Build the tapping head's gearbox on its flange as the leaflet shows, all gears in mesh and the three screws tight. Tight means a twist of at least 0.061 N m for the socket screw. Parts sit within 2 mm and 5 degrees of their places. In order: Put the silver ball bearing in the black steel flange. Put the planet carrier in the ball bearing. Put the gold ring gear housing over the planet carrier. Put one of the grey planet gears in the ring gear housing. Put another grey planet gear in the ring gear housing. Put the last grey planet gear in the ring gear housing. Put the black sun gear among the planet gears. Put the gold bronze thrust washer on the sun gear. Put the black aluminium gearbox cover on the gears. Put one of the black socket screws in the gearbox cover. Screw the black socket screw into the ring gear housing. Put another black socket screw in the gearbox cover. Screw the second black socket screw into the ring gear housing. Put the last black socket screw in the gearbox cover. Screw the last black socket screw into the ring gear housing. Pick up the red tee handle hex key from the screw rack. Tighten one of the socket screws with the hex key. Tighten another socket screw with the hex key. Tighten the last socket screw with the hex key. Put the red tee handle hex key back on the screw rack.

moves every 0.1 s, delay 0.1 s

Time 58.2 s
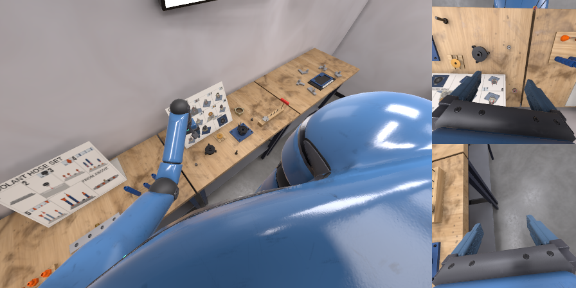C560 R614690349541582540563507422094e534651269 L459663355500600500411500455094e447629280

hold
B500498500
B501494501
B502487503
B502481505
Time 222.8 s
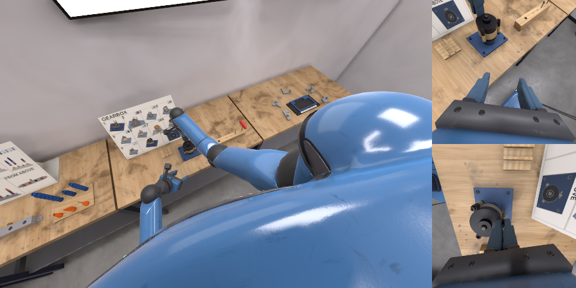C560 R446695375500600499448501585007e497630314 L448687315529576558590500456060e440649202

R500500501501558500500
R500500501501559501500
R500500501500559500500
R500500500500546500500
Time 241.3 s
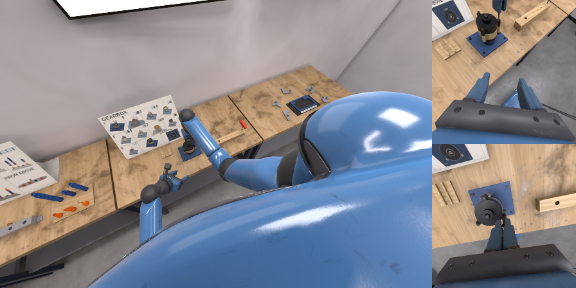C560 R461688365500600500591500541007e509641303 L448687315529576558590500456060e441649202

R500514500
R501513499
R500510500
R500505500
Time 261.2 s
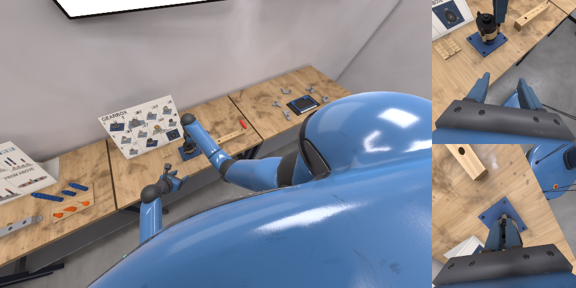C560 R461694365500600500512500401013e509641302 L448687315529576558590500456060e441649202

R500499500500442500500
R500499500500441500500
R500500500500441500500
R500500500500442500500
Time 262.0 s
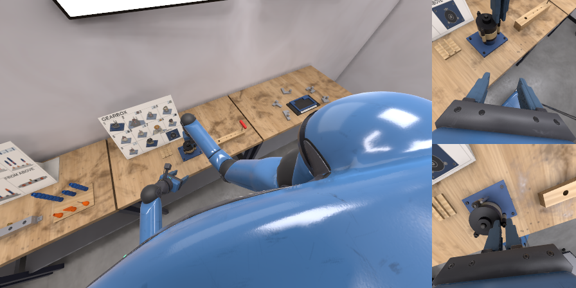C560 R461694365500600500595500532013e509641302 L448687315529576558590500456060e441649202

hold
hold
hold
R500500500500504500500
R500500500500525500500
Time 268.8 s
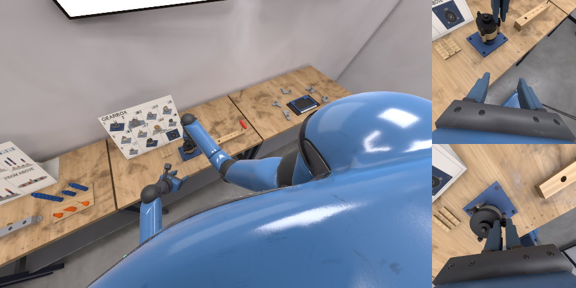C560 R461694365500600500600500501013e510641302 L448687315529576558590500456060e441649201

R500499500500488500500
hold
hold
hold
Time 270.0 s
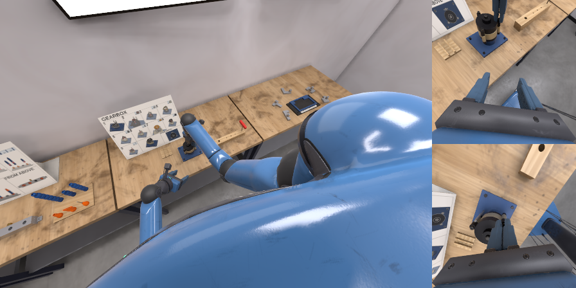C560 R461694365500600500581500442006e509641302 L448687315529576558590500456060e440649201

R499500500500559500500
R499500500500559500500
R499500500500558501500
R499500500500559501500
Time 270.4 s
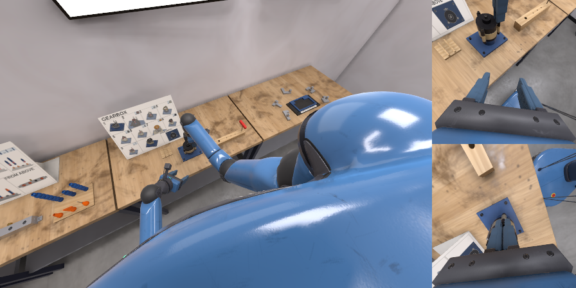C560 R461694365501600500506500400006e509641302 L448687315529576558590500456060e440649202

R499500500500559500500
R499500500500558500500
R499500501500558500500
R499500501500559500500
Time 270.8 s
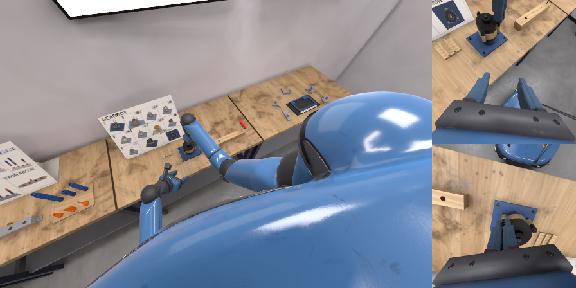C560 R461694365500600500426500433006e509641302 L448687315529576558590500456060e440649202

R499500501501559500500
R499500501501559500500
R499500501501559500500
R500500501500558500500
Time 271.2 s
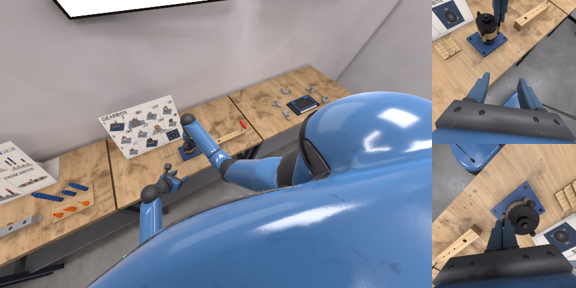C560 R461694365501600500401501517006e509641302 L448687315529576558590500456060e440649202

R500500501500559501500
R500500501501559500500
R500500501501559500500
R500500500500558500500
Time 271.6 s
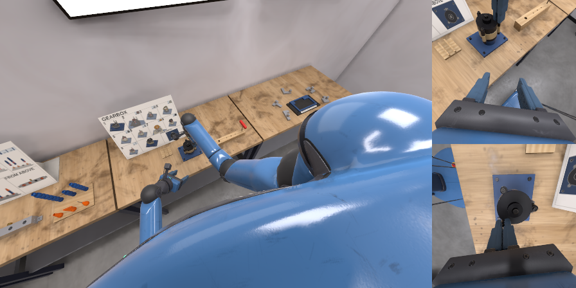C560 R461694365500600500451500587006e509641302 L448687315529576558590500456060e441649202

R500500500500558500500
R500500500500559500500
R500500500500555500500
R500500500500534500500
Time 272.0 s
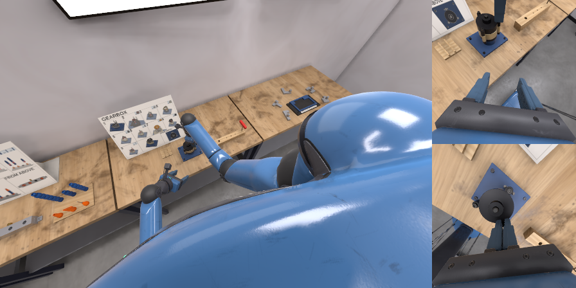C560 R461694365500600500538500593006e509641302 L448687315529576558590500456060e440649201

R500500500500512500500
hold
hold
R500500500500499500510
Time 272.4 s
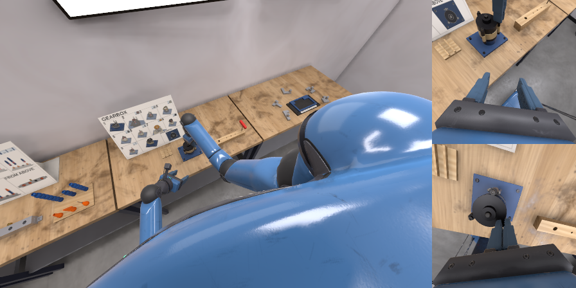C560 R461694365500600500564500577006e509641302 L448687315529576558590500456060e440649202

R500500500500500500507
hold
hold
hold
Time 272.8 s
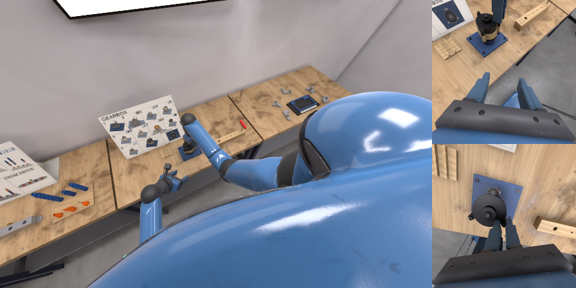C560 R461694365500600500564500577016e509641302 L448687315529576558590500456060e441649202

hold
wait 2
R500494499
R503488501500497500533
R518485508500483500500
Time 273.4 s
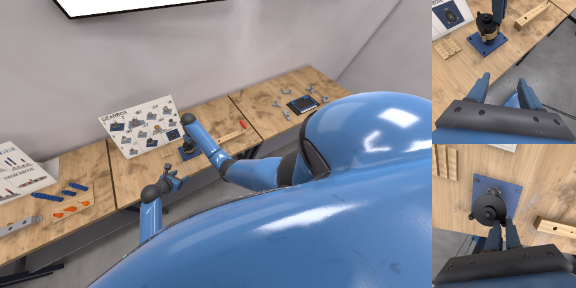C560 R461694365500600500564500577013e509641302 L448687315529576558590500456060e441649202

R534485516500467500500
R544489521500458500500
R548494523500454500500
R550497523500452500500
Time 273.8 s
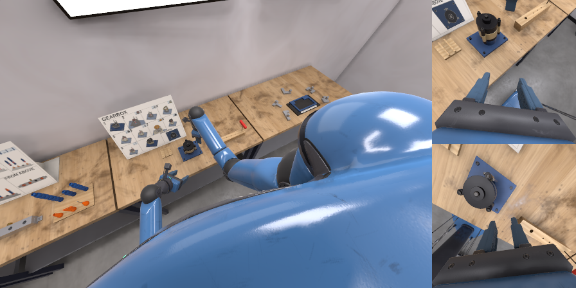C560 R474688371499600500526500596039e514642303 L448687315529576558590500456060e441649202

R549496523500452499500
R549496523500452499500
R549496523500452500500
R549496523500452500500
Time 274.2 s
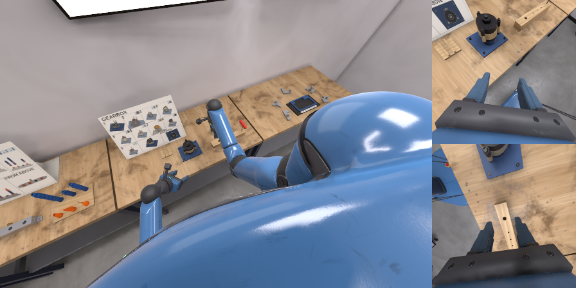C560 R496686381500600499455500589046e521642307 L448687315529576558590500456060e440649202

R548496523501452499500
R549496523501451499500
R549496523500451500500
R548496523500453500500
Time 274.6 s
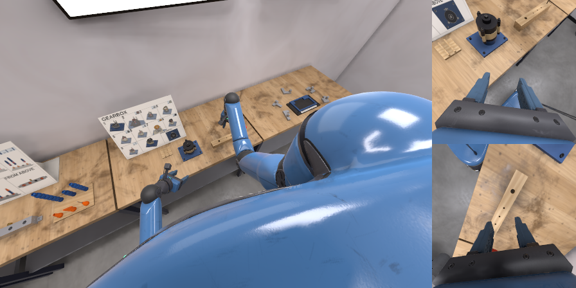C560 R518684391500600500407500536046e528640313 L448687315529576558590500456060e440649202

R546497522500455499500
R537499518500463499500
R526500513501473500500
R515502507501484500500
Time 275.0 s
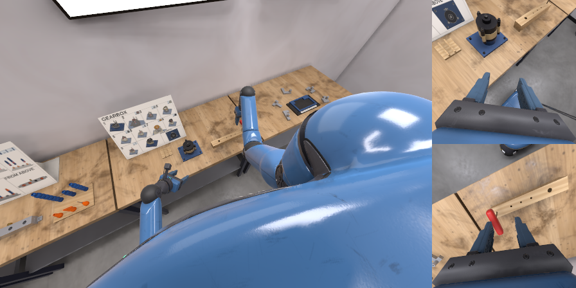C560 R537684399500600499404500472046e536635321 L448687315529576558590500456060e440649201

R507503503500492499500
R503502501
R501501500500499500500
hold
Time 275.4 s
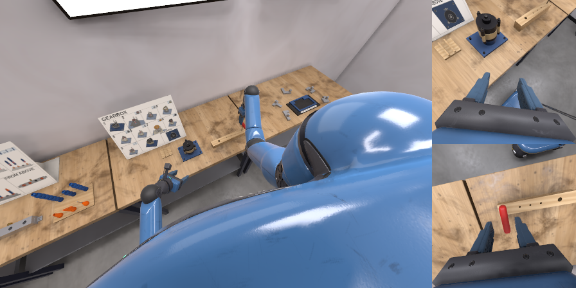C560 R542685402500600500410500457046e537634322 L448687315529576558590500456060e440649202

hold
hold
hold
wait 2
R499508501
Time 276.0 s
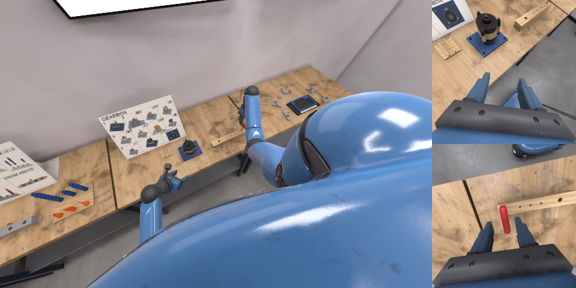C560 R542685402500600500410500457046e538634322 L448687315529576558590500456060e440649202

R499517501
R500524500499501499500
R500528500
R500530500
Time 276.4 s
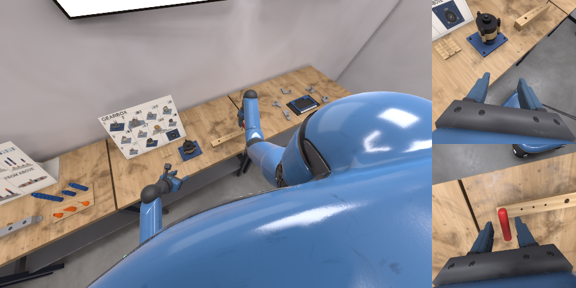C560 R542691402501600499410500457046e537634323 L448687315529576558590500456060e441649202

R500528500
R500522500
R500515499
R500508499
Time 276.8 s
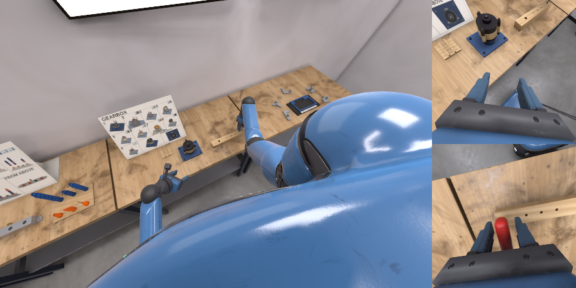C560 R542704402501600498410500457046e537633324 L448687315529576558590500456060e441649201

hold
hold
R500499500500500500460
R500500500500500500460
R500500500500500500460
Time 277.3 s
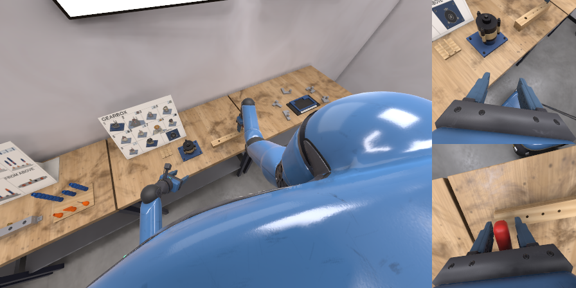C560 R542706402501600499410500457046e537633324 L448687315529576558590500456060e441649202

R500499500500500500462
hold
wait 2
R500500500
hold
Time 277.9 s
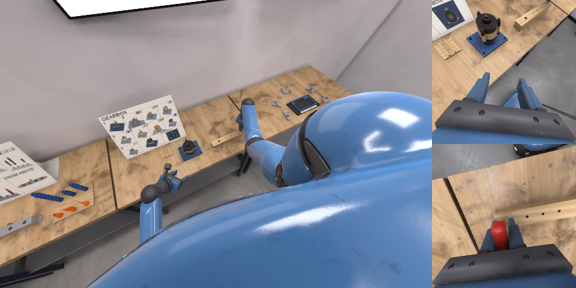C560 R542706402501600499410500457022e537633324 L448687315529576558590500456060e440649202

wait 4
R500494500
R500488500
R500482500
R500477500
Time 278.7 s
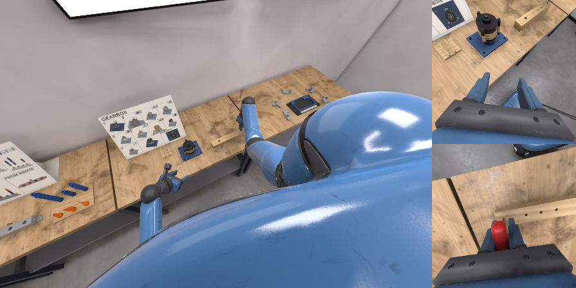C560 R542702402501600499410500457022e537633324 L448687315529576558590500456060e440649201

R500475499
R497476498500497500500
R484478492500484500500
R469481485499469500500
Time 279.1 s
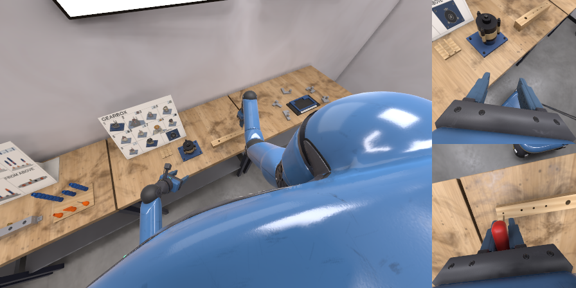C560 R540692401501600499412501453022e537634322 L448687315529576558590500456060e440649201

R458486479499458500500
R453490476500452501500
R451493475500451501500
R451493476499450501500
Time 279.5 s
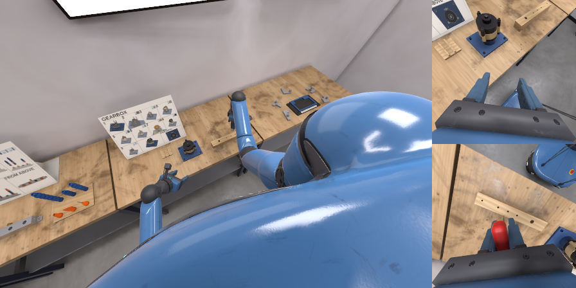C560 R522686392501600500459500409022e531639315 L448687315529576558590500456060e441649202

R452493476499450500500
R452493476499450501500
R451494476499450501500
R451493476500450501500
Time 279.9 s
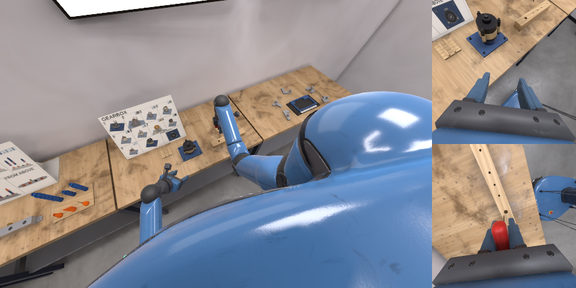C560 R500683382501600500534499406022e523641308 L448687315529576558590500456060e440649201

R450492475500450501500
R451493475500451501500
R452493476499451500500
R454493477499453500500
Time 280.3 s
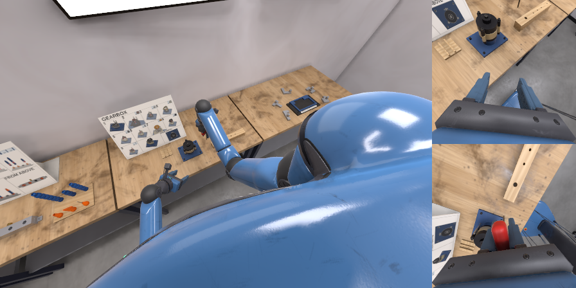C560 R478680372501600500590500456022e516642304 L448687315529576558590500456060e441649202

R462496481500461501500
R472499486500471501500
R483501492499482501500
R492502496500491501500
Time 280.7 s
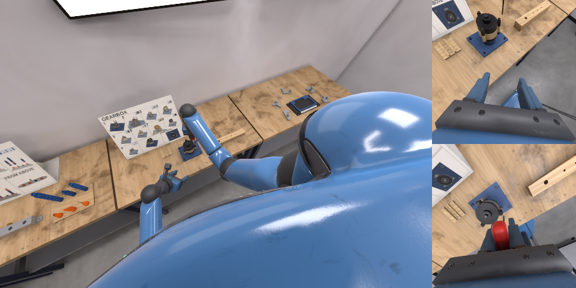C560 R462679364500600500600500508022e509641303 L448687315529576558590500456060e441649202

R498502499
R500501500
hold
hold
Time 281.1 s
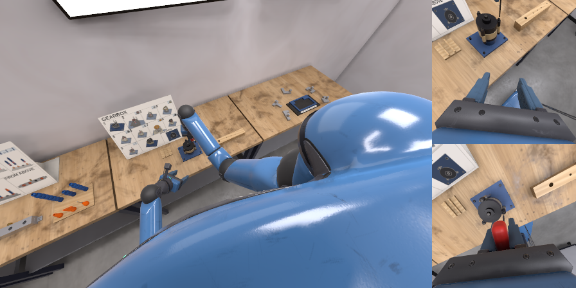C560 R461679364500600500599500513021e508641303 L448687315529576558590500456060e440649201

R500502501
R500503503
R500504503
R499505502
R500506501
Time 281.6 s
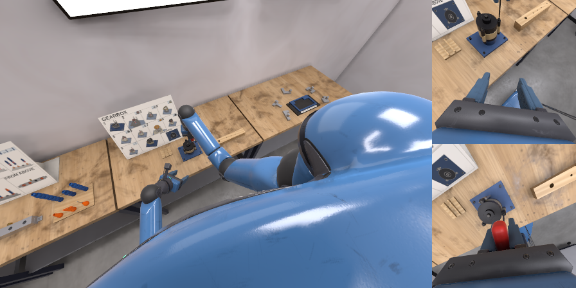C560 R461681365500600500599500513021e509640303 L448687315529576558590500456060e441649202

R500505500
hold
hold
hold
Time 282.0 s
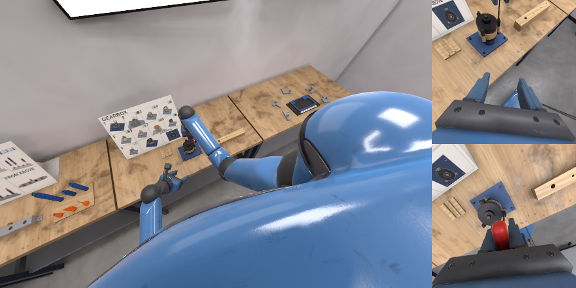C560 R461682366499600501599500513021e508640304 L448687315529576558590500456060e440649202

R500505500499520500500
R501505500499540500500
R501504500500546500500
R501504500500547499500
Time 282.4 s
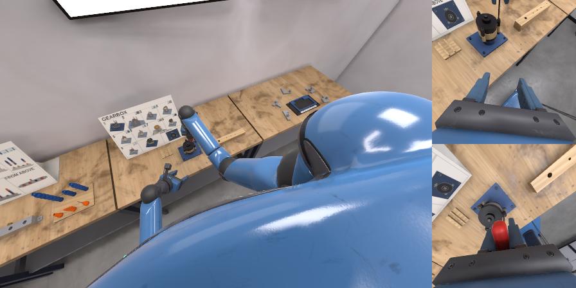C560 R461682366499600500599501483021e508640304 L448687315529576558590500456060e440649202

R500504500499548499500
R500504500499545500500
R501504499500528500500
hold
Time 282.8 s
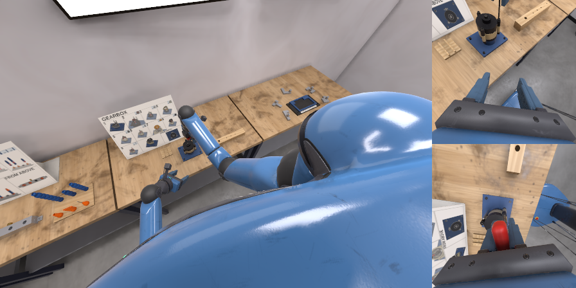C560 R461682366500600500565500424021e508640304 L448687315529576558590500456060e440649202

hold
R500504500
R500504500499500500500
hold
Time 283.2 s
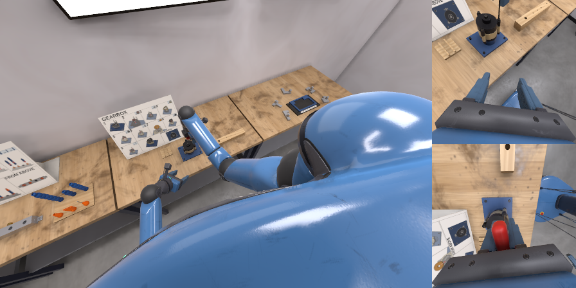C560 R461682366500600501558501419021e508640303 L448687315529576558590500456060e440649202

R500504499499497500500
R500501499499480500500
R500498499500462500500
R500497500500455500500
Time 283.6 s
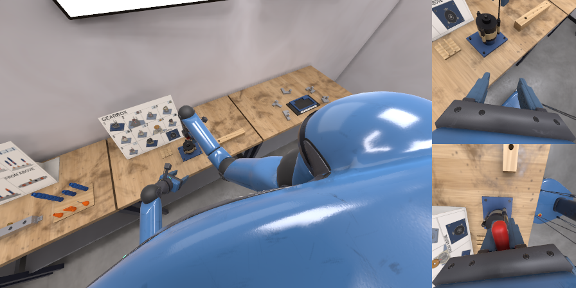C560 R461682365500600500568500427021e508640303 L448687315529576558590500456060e440649202

R500498500500454500500
R501499499500453500500
R501500499500456500500
R500503500500473500500
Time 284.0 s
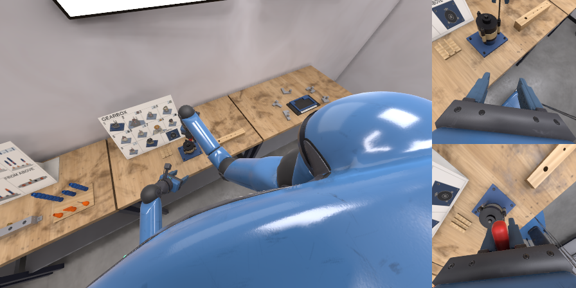C560 R461681365500600500598500480021e508640303 L448687315529576558590500456060e441649201

R500505501500494500500
R500504500500519500500
R500503500500538500500
R500502500500546500500
